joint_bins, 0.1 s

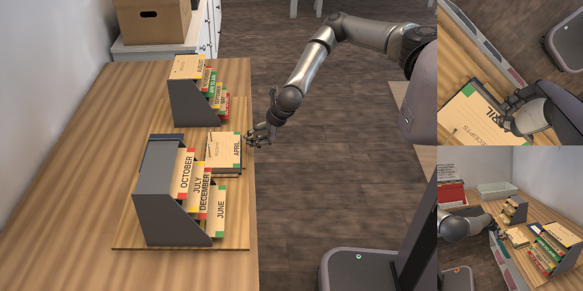R joints 85 55 67 116 44 58 77, 510 -156 827, 91 2 -41, -41 -2 -91, 7, tips 12 29 104, 19 48 105, 4 48 105, -8 32 49. Torso joints 762. Base. Camera 433 758 1561, 15 -76 -64, -99 -14 -6

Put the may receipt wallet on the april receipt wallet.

123 137 134 122 136 126 114 28 128 128 128 129 129 128 128 128 128 128 128 128 130 128 128 128
